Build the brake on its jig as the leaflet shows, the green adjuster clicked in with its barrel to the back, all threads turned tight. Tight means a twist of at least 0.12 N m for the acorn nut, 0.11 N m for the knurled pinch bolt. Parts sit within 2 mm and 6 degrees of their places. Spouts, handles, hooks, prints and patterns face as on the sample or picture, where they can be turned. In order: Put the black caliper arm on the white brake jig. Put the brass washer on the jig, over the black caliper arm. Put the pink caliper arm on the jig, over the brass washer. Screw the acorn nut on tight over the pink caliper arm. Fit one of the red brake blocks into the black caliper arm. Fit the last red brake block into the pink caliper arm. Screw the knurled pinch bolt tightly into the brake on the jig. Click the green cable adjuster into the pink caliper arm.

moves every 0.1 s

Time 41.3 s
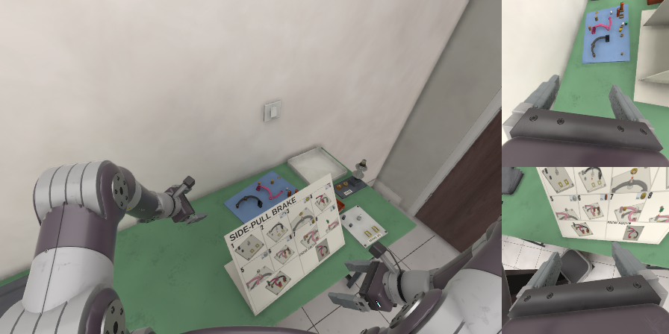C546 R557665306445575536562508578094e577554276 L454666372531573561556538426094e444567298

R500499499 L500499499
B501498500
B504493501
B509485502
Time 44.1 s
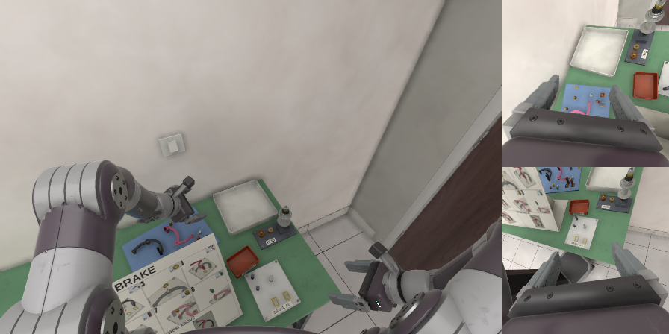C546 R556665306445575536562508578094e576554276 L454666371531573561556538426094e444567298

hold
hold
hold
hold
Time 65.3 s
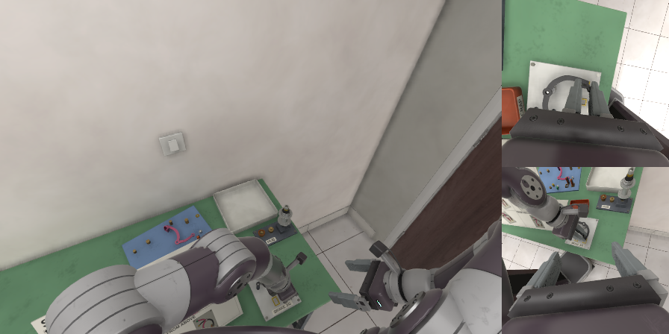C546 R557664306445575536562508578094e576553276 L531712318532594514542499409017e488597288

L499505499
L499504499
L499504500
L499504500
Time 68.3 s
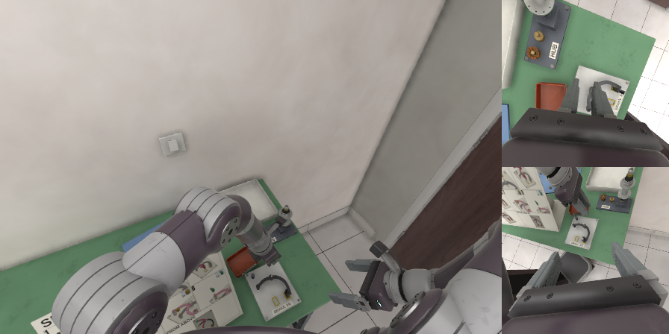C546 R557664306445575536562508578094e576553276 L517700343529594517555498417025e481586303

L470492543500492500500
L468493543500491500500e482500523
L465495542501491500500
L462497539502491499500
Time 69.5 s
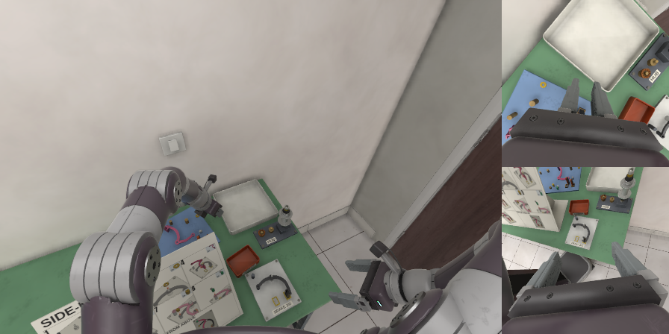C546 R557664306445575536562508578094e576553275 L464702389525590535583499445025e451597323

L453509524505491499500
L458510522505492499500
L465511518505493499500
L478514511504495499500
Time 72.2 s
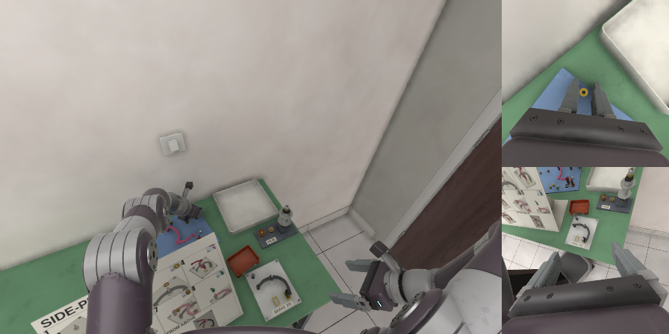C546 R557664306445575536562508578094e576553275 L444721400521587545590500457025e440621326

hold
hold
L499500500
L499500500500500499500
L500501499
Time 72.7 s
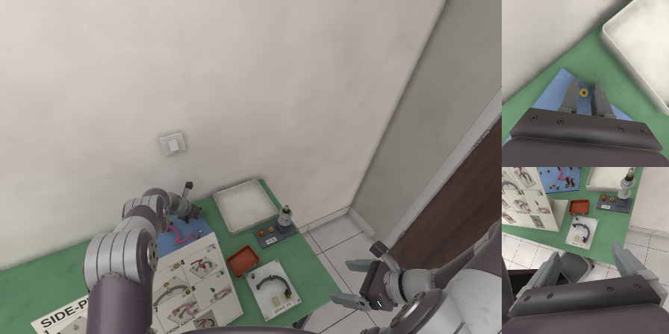C546 R557664306445575536562508578094e576553275 L444721400521587545590500457025e439621327

L500501499
L500502499
L500502499
L500502499
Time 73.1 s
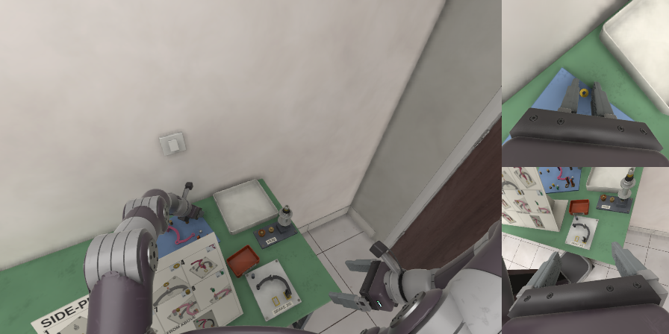C546 R557664306445575536562508578094e576553275 L444722401522586545590500457025e439622327

L500499499
hold
hold
hold
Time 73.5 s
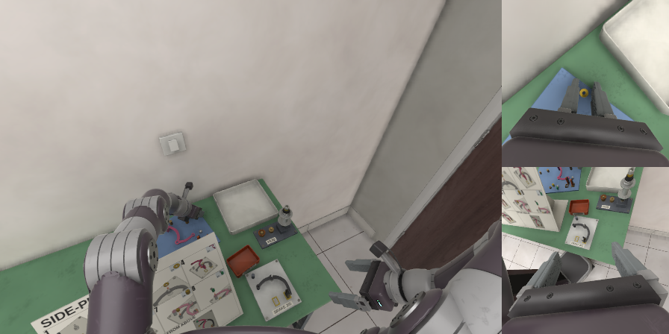C546 R557664306445575536562508578094e576553275 L444722400522586545590500457025e439622327

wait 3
L499499499500500501475
hold
L500499499500500500500
hold
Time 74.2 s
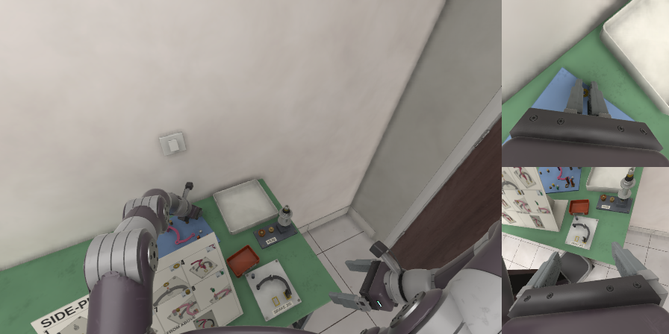C546 R557664306445575536562508578094e576553275 L444722400521587545590500457014e440622327

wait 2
L500493499
L500487499
L501480498
L505475496499500500500
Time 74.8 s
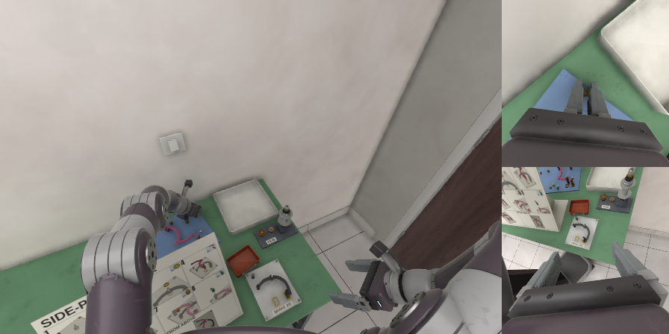C546 R557664306445575536562508578094e576553275 L444717400521587545590500457014e440617326

L515476493498499500500
L526481488496497501500
L536482483495496501500
L542482480495496501500
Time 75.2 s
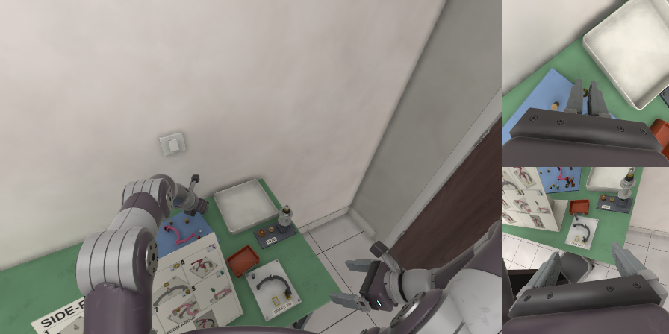C546 R557664306445575536562508578094e576553275 L454708396519589542592500461014e447604326

L545483477495496501500
L546483477496496500500
L545483476497495500500
L544484475497495500500
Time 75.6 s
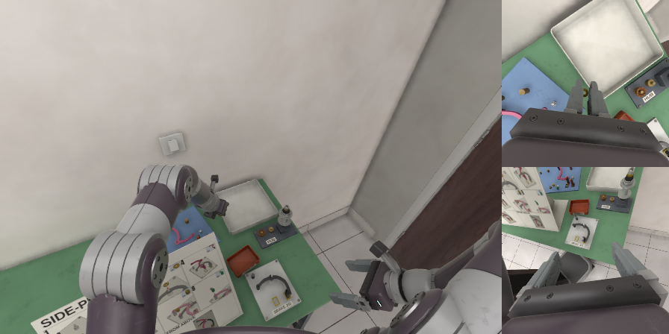C546 R557664306445575536562508578094e576553275 L471702388515591539594499466014e460592324

L543486472498495500500
L542489469499495501500
L539493465500495501500
L536497462500494501500
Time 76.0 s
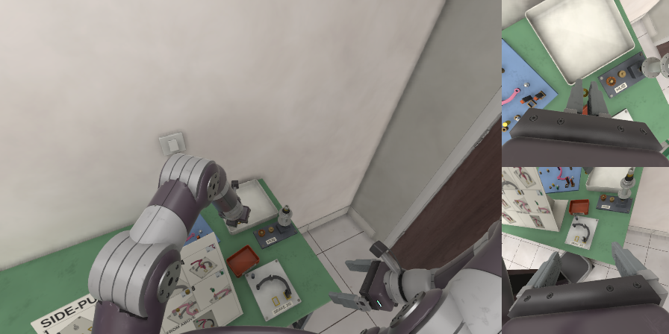C546 R557664306445575536562508578094e576553275 L490696376511592538596499474014e474583318

L533501459501494501500
L530504458502495501500
L528505457503495500500
L526506456503495500500e526502473
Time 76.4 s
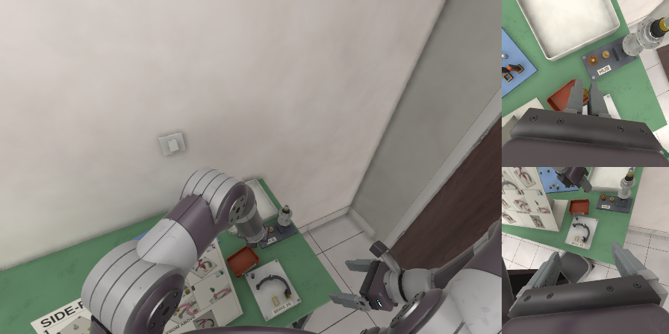C546 R557664306445575536562508578094e576553276 L505697356506590542599501483014e486582307

L525506456504496499500e528503474
L525507458504496499500e527505474
L521508465504497498500
L515511472503498498500
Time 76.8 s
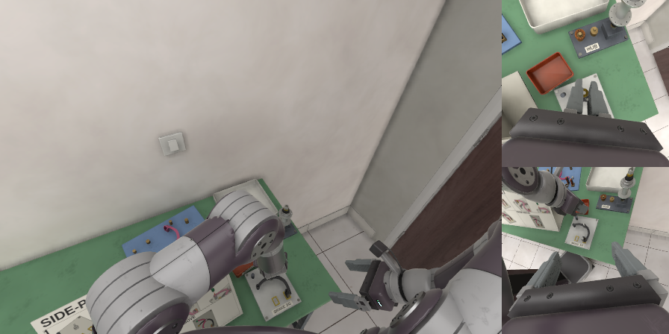C546 R557664306445575536562508578094e575553276 L516701339504587548599501490014e497585296

L508516484
Re502500500 L502520493e504521496
Re503500501 L500517498e499518497
Re503500501 L500511500e499513498
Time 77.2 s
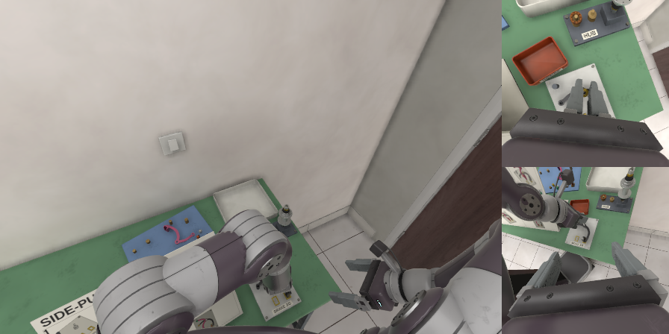C546 R557664306445575536562508578094e576553276 L518708334505587549600500490014e499592293

L499507500500499500500e500508500
Re501500500 L499504499e499506499
hold
hold
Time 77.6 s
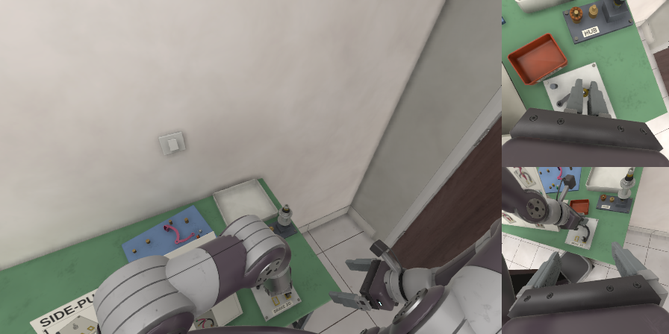C546 R557664306445575536562508578094e576552276 L519710334504587549600500491014e499594292

hold
hold
hold
L498500500
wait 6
L499500499
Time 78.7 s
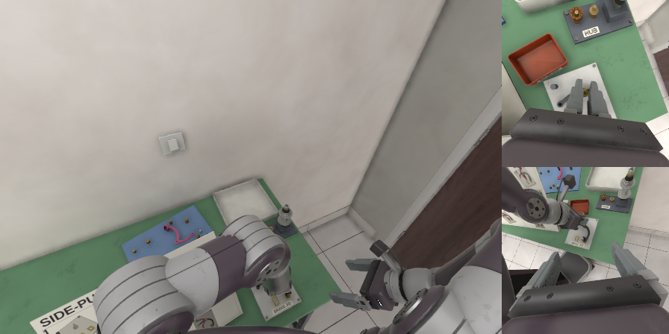C546 R557664306445575536562508578094e576552276 L518710334504587549600500491014e499594292

L499501499501500499500
L499503499
Re501500500 L499504499e496506496
L499504499501500499500
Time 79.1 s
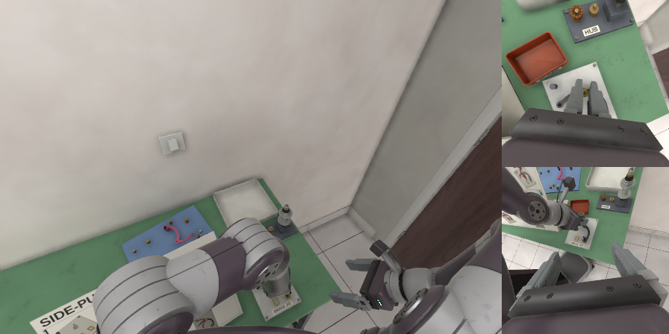C546 R557663306445575536562508578094e576552276 L518711334505586550600500491014e498596291

L499504499
L499504499
L499505500
L499505500
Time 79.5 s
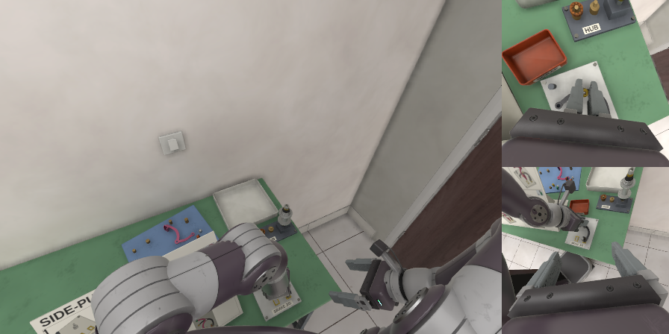C546 R557663306445575536562508578094e576552276 L518713334505586551600499491014e498598291

L499505499
L499504499
L499504499
L499503499
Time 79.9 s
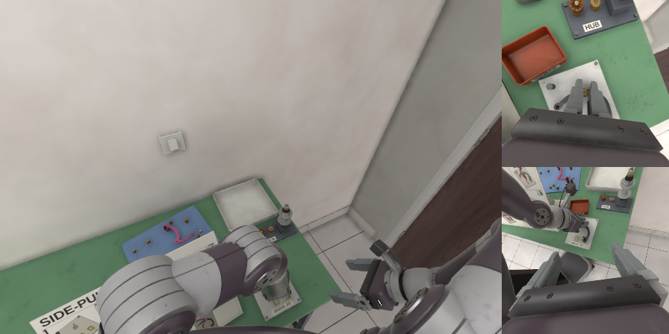C546 R557663306445575536562508578094e576552276 L518715334505586551600499491014e498600291

L499502499
L499501499
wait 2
L499500499
L499499499499500500510
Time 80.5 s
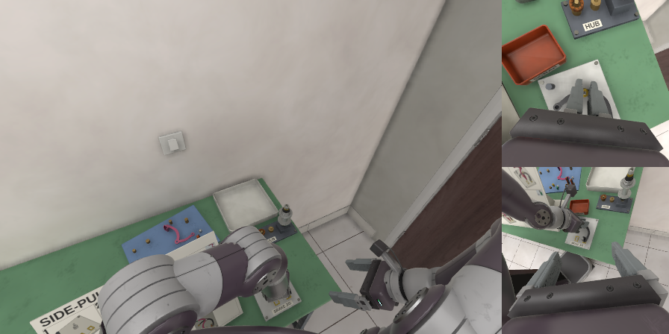C546 R557663306445575536562508578094e576552276 L518716334505586551600499491014e498601291

L499499499500500500509
hold
hold
hold
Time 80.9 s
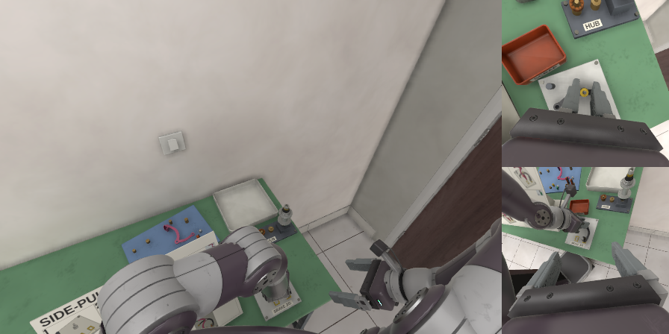C546 R557663306445575536562508578094e576552276 L518716334505586551600499491023e498601291

hold
L499494500
L499487500
L499479500499501500500
L499475502499503500500
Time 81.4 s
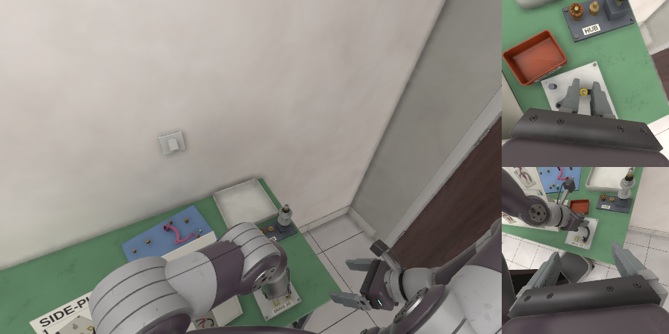C546 R556663306445575536562508578094e576552276 L518711334506586550600499491023e497596291

L497480506499506502500
L495488510499509503500
L494492515498513504500
L493493518497516504500
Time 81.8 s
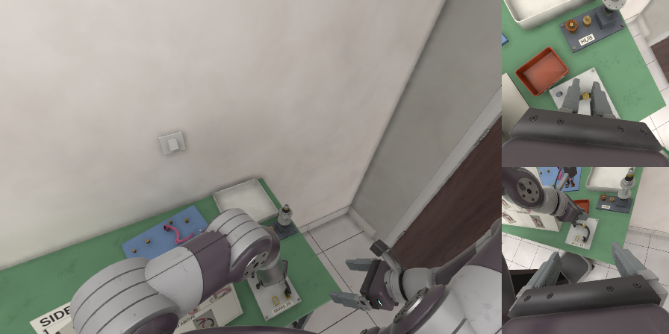C546 R557663306445575536562508578094e576552276 L517705339509587548597502477023e493590294

L491494519497517504500
L490494520497517504500
L489494520497517505500
L489494520497518505500
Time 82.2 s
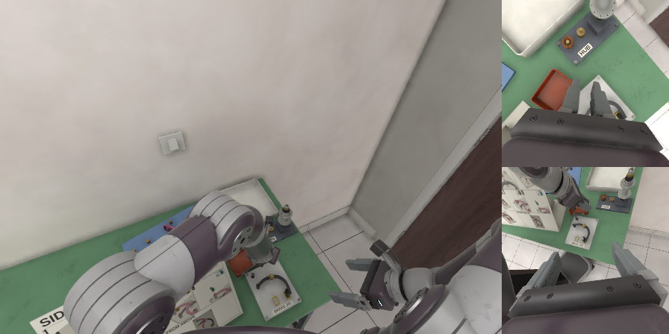C546 R557663306445575536562508578094e577552276 L514703346514590541589507456023e487587301

L488495520497518505500
L487496521498517504503
L485497520498517504500
L484497520498517505500
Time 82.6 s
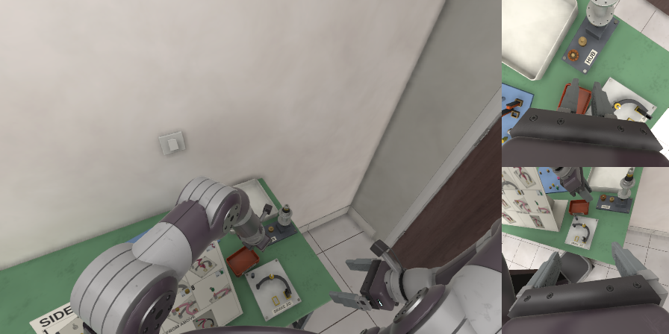C546 R557663306445575536562508578094e577552276 L508701357517593532571511431026e481587308

L483498519498518505500
L482499518498518504500e488502519
L480500518498517504500
L479501516498517504500
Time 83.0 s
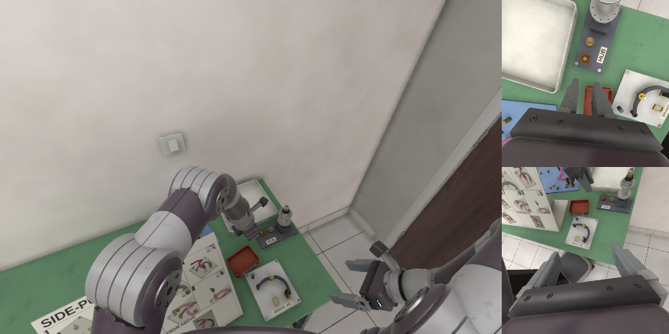C546 R557664306445575536562508578094e578553277 L501702364518595525552512416026e476588317

L476501514498518504500
L474500513498518504500
L472501511498517504500
L471502510499517504500
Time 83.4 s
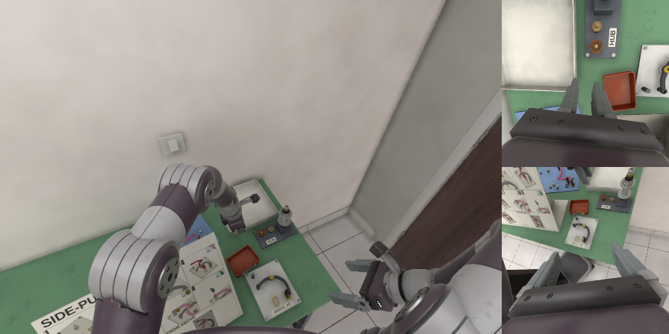C546 R557665306445575536562508578094e578553277 L491703371518597517527512404026e469591322

L469502508499518504500
L468501506498518504500
L467501504498518503500
L466501504499518503500
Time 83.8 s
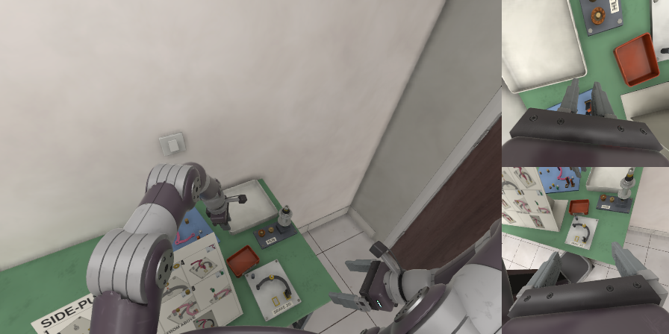C546 R557665306445575536562508578094e578553277 L476704374516598509496509401026e461594325

L465501503499518503500
L464500502499518503500
L464500501499518503500
L464500501499518503500
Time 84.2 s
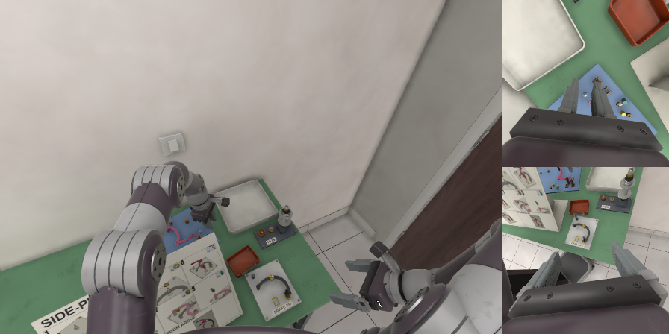C546 R557665306445575536562508578094e578553277 L460704376514599503468507405026e452596327

L464500500499518503500
L464499500499518503500
L464499499499518503500
L465499498499518503500
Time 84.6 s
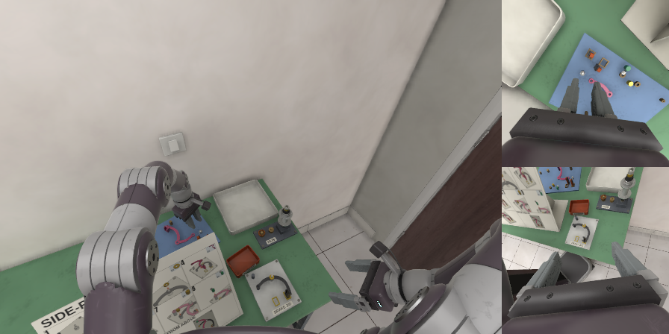C546 R557665306445575536562508578094e578553276 L445704376510600498444504418026e444599328

L465500498499518503500
L466501499499517503500
L470501499499516503500
Re494502496 L476503498499513502500e494503501
